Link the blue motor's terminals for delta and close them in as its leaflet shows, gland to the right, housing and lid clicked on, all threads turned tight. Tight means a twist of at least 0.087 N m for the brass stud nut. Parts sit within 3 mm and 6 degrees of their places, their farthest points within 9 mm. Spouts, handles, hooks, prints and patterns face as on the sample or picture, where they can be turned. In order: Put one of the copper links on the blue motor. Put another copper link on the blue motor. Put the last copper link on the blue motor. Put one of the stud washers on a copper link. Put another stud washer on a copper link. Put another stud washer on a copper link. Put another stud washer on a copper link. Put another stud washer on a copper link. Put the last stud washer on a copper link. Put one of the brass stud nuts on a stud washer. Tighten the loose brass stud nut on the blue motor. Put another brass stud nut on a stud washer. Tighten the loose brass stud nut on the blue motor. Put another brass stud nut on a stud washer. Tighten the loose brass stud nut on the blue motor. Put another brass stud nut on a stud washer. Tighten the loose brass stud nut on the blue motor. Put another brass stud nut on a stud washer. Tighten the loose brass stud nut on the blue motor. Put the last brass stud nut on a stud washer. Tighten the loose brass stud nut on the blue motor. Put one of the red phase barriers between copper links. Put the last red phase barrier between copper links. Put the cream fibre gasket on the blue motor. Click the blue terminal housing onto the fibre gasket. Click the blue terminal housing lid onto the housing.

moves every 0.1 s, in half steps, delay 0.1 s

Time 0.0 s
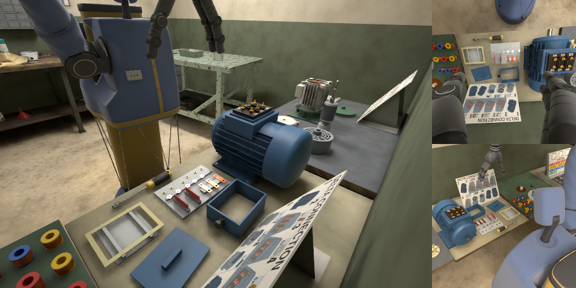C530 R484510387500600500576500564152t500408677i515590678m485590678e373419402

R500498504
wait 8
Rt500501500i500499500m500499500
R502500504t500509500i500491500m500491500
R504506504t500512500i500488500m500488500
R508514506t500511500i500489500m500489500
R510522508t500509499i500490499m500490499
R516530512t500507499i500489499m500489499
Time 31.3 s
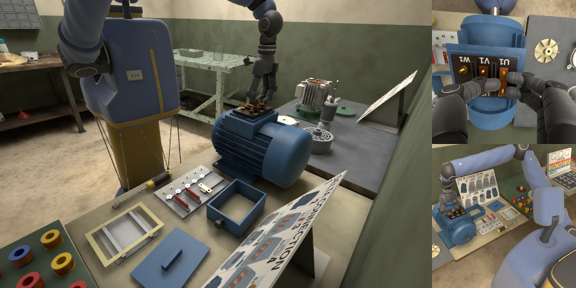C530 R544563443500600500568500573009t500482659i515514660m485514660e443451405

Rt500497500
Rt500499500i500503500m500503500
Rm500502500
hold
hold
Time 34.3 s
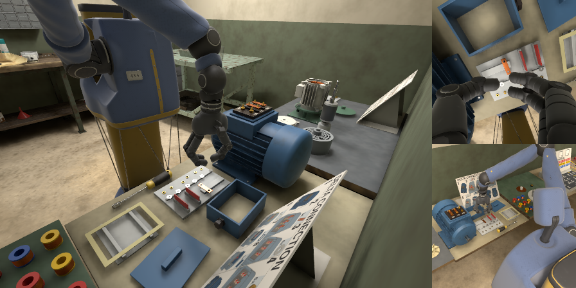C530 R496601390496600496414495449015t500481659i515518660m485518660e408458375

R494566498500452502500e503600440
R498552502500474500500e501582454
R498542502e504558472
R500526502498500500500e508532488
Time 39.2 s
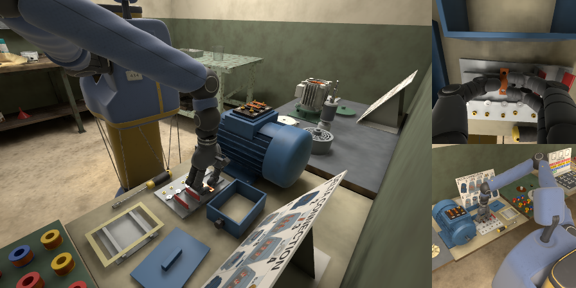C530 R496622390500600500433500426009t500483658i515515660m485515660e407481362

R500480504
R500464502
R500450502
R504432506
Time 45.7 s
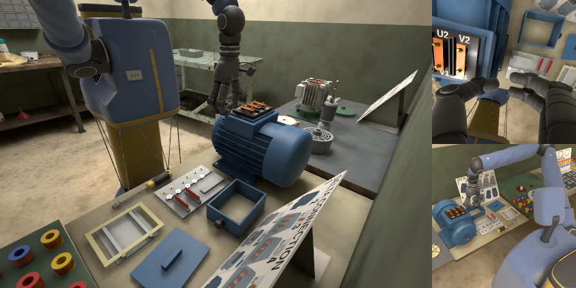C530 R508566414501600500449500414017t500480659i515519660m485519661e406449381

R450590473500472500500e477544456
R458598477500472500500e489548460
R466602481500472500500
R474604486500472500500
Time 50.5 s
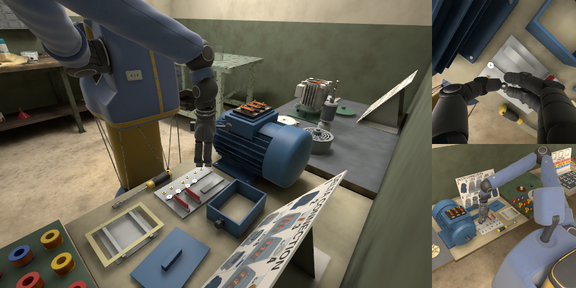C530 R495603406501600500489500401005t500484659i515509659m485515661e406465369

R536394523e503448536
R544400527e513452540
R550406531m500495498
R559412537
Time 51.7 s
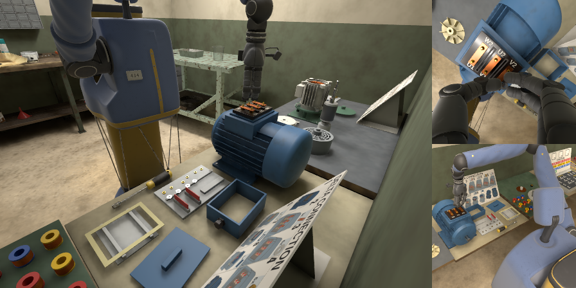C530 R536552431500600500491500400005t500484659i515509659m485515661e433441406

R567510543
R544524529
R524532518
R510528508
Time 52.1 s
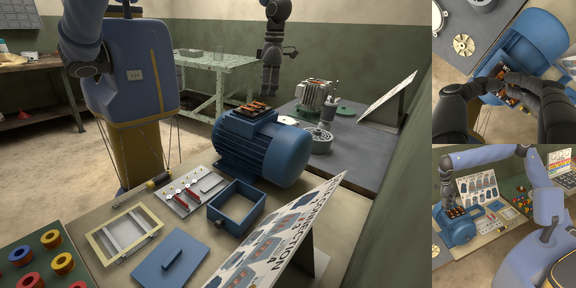C530 R549555439499600500491500400005t500484659i515509659m485515661e443445412

R502518504
hold
R498500502
hold
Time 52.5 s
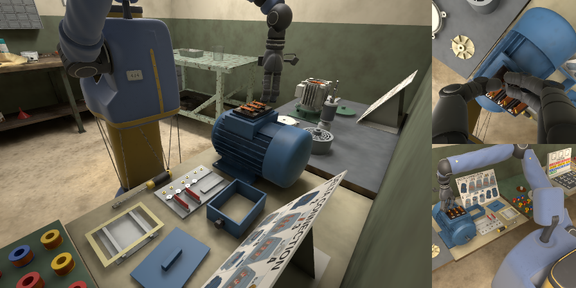C530 R550559439500600500491500400005t500484659i515509659m485515661e444446411

hold
R500502502
R500504502
R500504502
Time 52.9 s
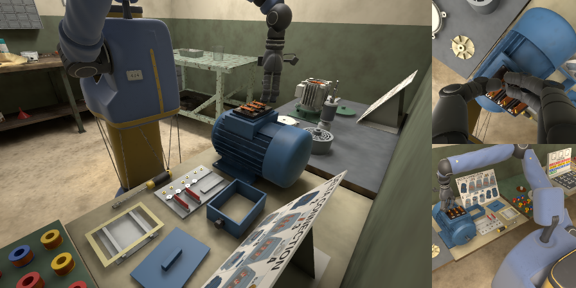C530 R549559439500600500491500400005t500484659i515509659m485515661e444447411

R500502504
R498500504
hold
R500498502
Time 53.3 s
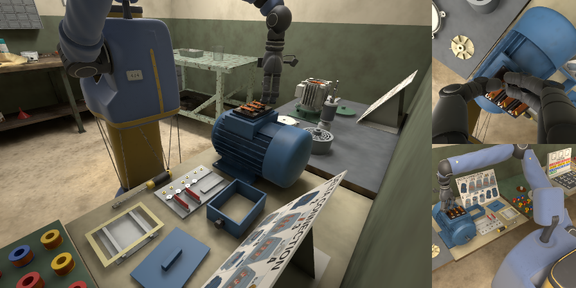C530 R549560439500600500491500400005t500484659i515509659m485515661e444447410

hold
hold
R500502502
R498506502
R498506504
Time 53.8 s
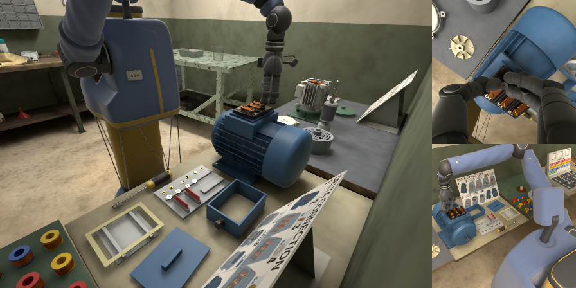C530 R549561439500600500491500400005t500484659i515509659m485515661e444447410

R500506504
R500506502
R500506502
hold
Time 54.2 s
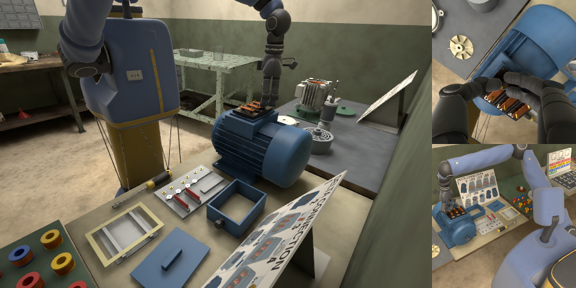C530 R549563439500600500491500400005t500484659i515509659m485515661e445448410

R500498502
hold
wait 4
R500498504t500502499m500497498
Rt500501500m500499500
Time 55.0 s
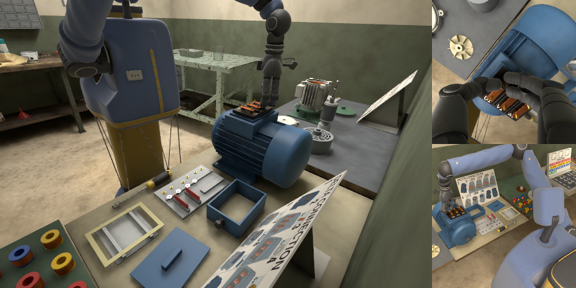C530 R549562439500600500491500400005t500484659i515509659m485515661e445448410

Rt500499500i500501500m500501500
Rt500497500i500503500m500503500
Rt500496500i500504500m500504500
Rt500495500i500507500m500505500
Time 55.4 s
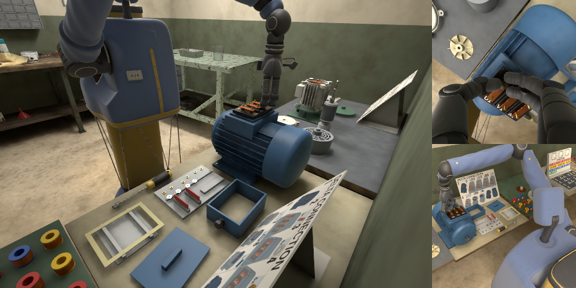C530 R549562439500600500491500400008t500483659i515510659m485516660e445448410

Rt500497500i500507501
Ri500506501m500502500
Rm500499500
hold
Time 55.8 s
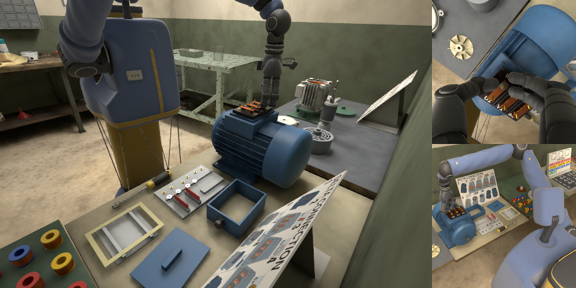C530 R549562439500600500491500400017t500479659i515517660m485520661e445448410

hold
Rt500501500
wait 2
R498490502
R498482502
R496468500
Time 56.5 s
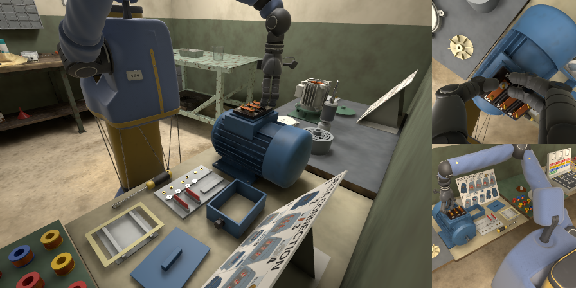C530 R549561439500600500491500400016t500480659i515518660m485519660e444447410

R488460496
R470460482
R450466469
R431482457
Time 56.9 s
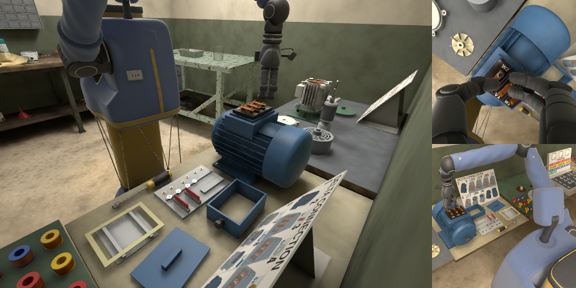C530 R543553435501600500491500400016t500480659i515518660m485519660e436442408

R417496447
R415510445
R415520447500502502500
R417532449
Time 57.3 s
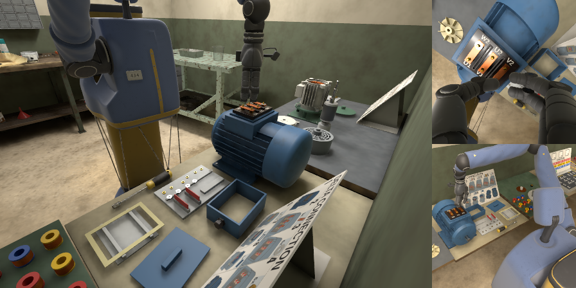C530 R527554425501600500491500400016t500480659i515518660m485519660e424441398

R421540451
R425548453e445518453
R427554457
R431560459
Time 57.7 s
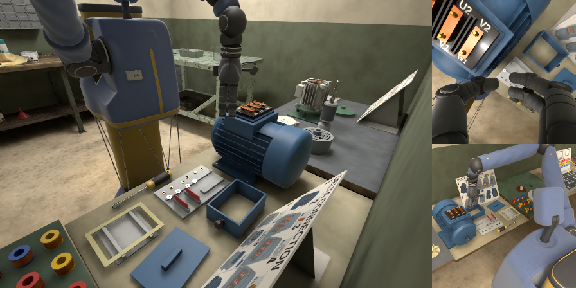C530 R508566412500600500490500400016t500480659i515518660m485519660e406445384

R435566461
R441574463498502502500
R446580467
R454586473e481548458
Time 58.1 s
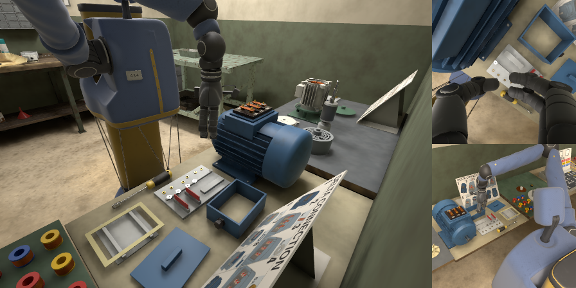C530 R495582404500600500489500401016t500480659i515518660m485519660e399454374

R460588477e487550462
R468594482e497554464
R476594486500502500500e505558466
R482588492e512556470
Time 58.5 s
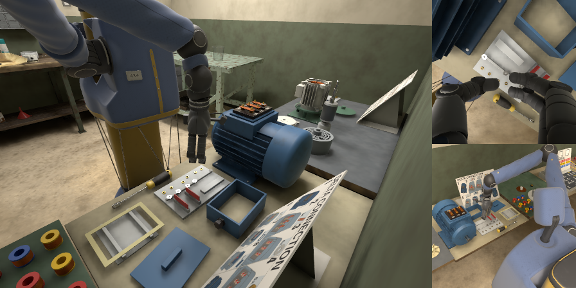C530 R489600399500600500489500401016t500480659i515518660m485519660e397462368

R488574498e514550476
R494558500e514540482
R498546502
R500530502
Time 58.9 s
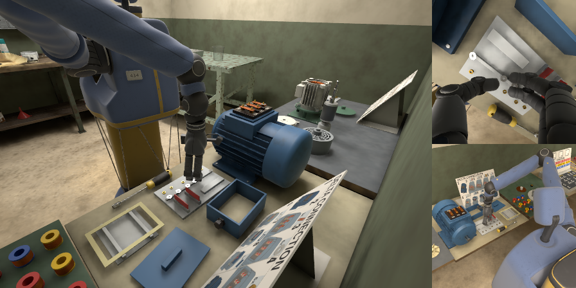C530 R487616398499600500488500401016t500480659i515518660m485519660e401473363

R500518502
hold
hold
hold
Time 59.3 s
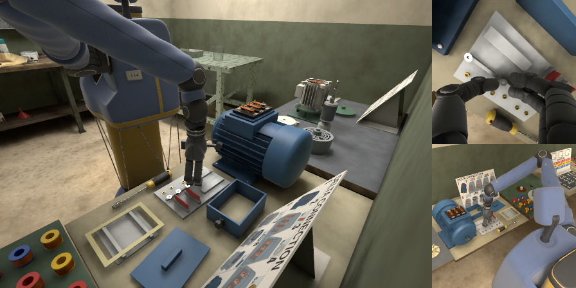C530 R487619398500600500488500401016t500480659i515518660m485519660e402475362

hold
R500502502500498500500
R498506502500496500500
R498508502
R500510504
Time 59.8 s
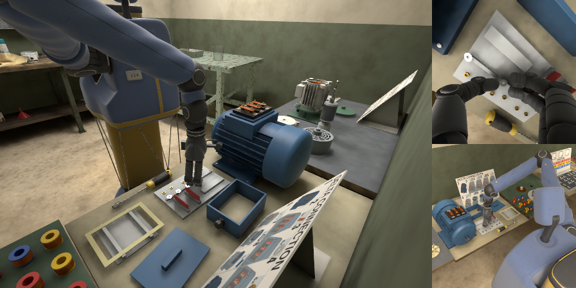C530 R487620398500600500490500400016t500480659i515518660m485519660e402476362

R500510504
R500508502
R500504502
R500502502
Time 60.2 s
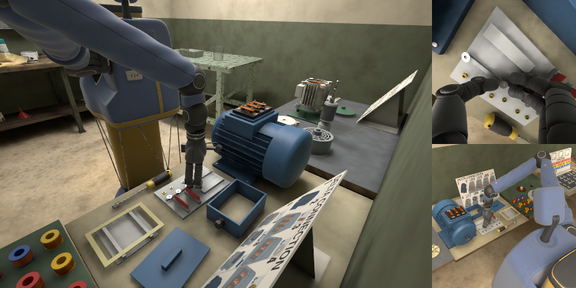C530 R487622398500600500490500400016t500480659i515518660m485519660e403477362

hold
hold
Rt500505500i500495500m500495500
hold
Rm500495500
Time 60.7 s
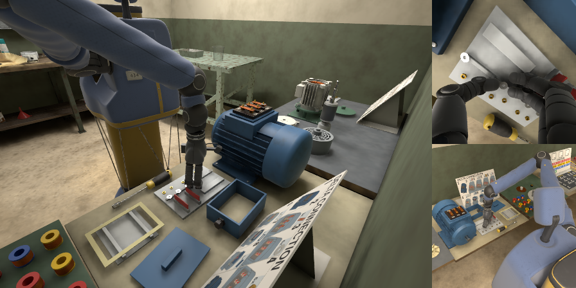C530 R487623398500600500490500400010t500483659i515515660m485515660e403478362

Rt500504500i500495500m500495500
Rt500499500i500495500m500499500
Ri500495500
Ri500495500m500500499
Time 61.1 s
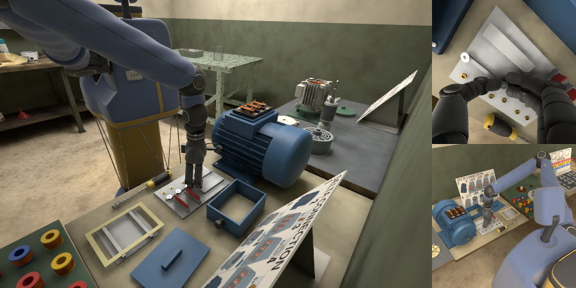C530 R487623398500600500490500400006t500483659i515510660m485514661e403478362

Rt500502499i500500499m500498499
Rt500504499i500500499m500497499
hold
Rm500496499
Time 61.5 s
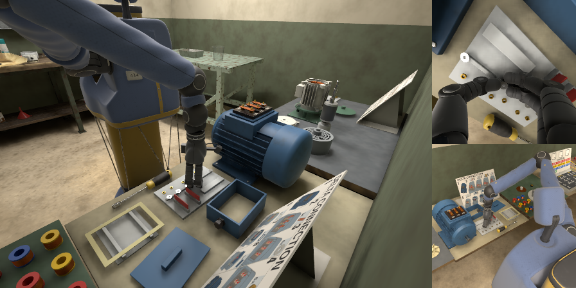C530 R487623398500600500490500400005t500484659i515509659m485515660e403478362

Rt500503498
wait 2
R500492502
R500482502
R500466504
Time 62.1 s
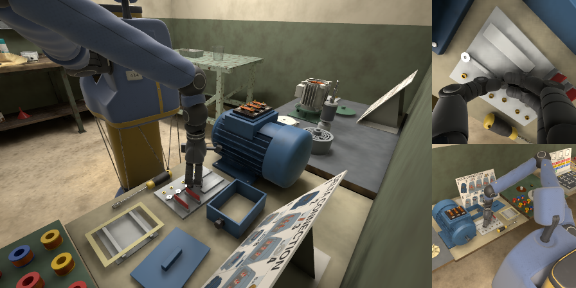C530 R487621398500600500490500400005t500484658i515509659m485515661e403477362

R502450504
R504434506500506500500
R508420508500512500500t500503499m500495497
R514406514500518500500e482450522
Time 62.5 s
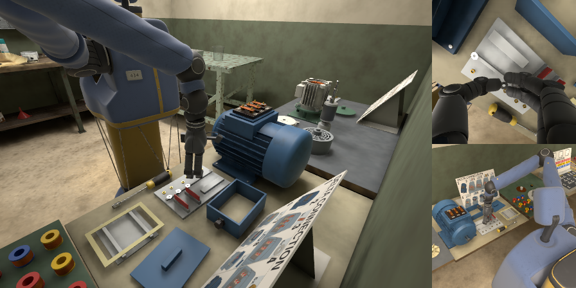C530 R487611399500600500487500401005t500484658i515509659m485515661e400472363

R522396520500524500500e490446530
R532394528498528500500e500448532
R536400531500528502500e510454532
R545404539500528502500
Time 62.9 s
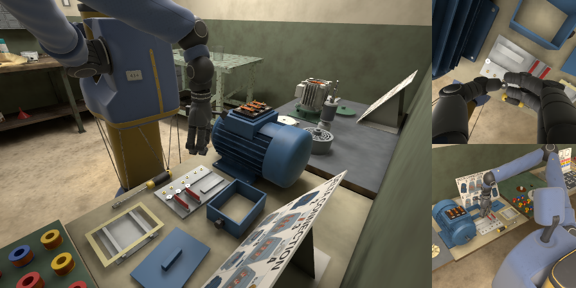C530 R493587404501600500467500406005t500484659i515509659m485515661e398457371

R551408545500528502500
R557418551500526500500
R563424555500528500500
R567432559500528500500
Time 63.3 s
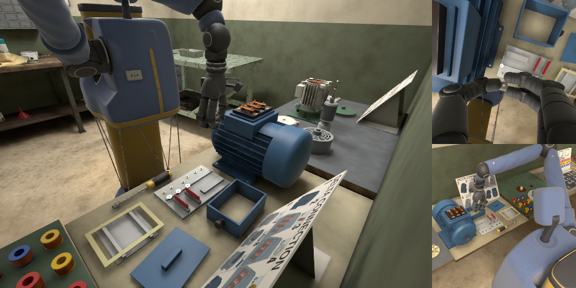C530 R505569414500600500448500414005t500484659i515509659m485515661e406450380

R571438563500528500500e563476551
R575448565500526500500
R577456569500526500500
R581466571500528500500
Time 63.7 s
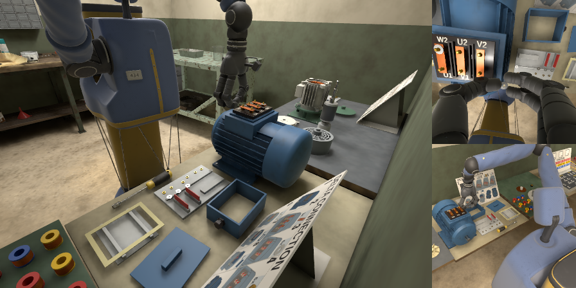C530 R519558426500600500434500425005t500484659i515509659m485515661e416446388

R581476571500526500500
R573488565500522500500
R561498555500516498500
R545512541
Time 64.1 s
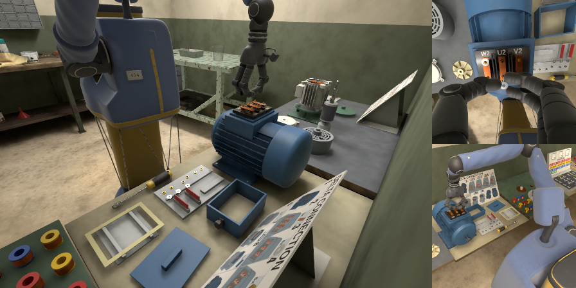C530 R536554439499600500421499438005t500484659i515509659m485515661e433446400

R528520528e534514519
R516522516
R506516506
hold
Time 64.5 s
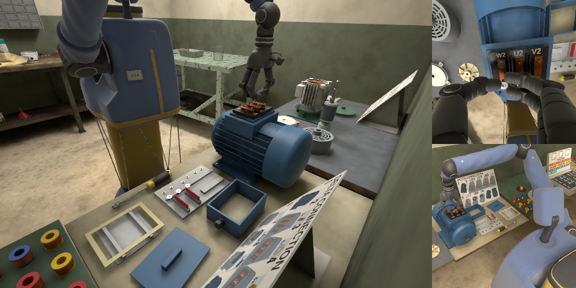C530 R541558444500600500420500440005t500484659i515509659m485515661e440449404

hold
R498498504
hold
hold
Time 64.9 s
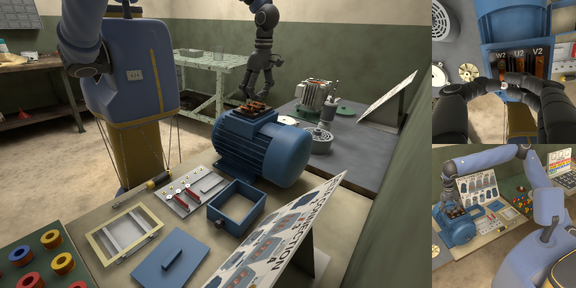C530 R541559444500600500420500440005t500484659i515509659m485515661e440450404

R500500502
R500504502
R500504502
R500502504
R500500504
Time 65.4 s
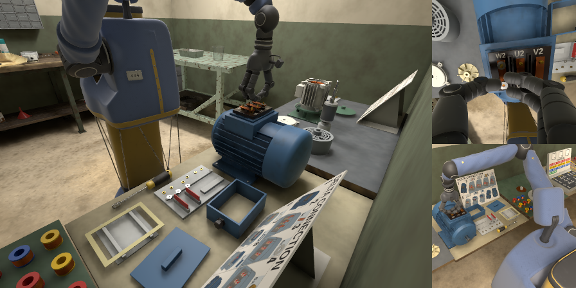C530 R541560444500600500420500440005t500484659i515509659m485515661e441450403

hold
hold
hold
R500498502
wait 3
R500502502498502500500
R500504502
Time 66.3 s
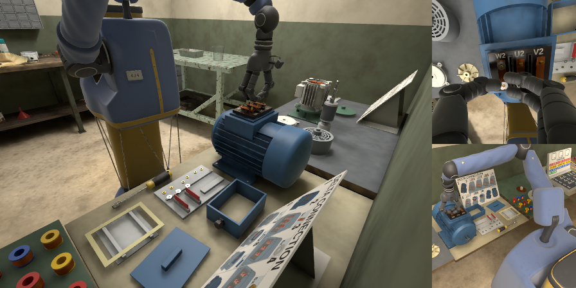C530 R541560444500600500420500440005t500484659i515509659m485515661e441450403

R500506504
R500506504
R500506504
R500506502
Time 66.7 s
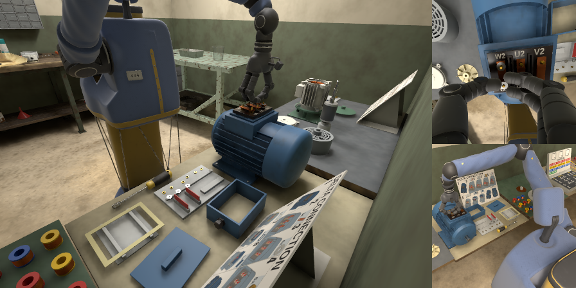C530 R541562444500600500420500440005t500484659i515509659m485515661e441451403

hold
R500498502
hold
hold
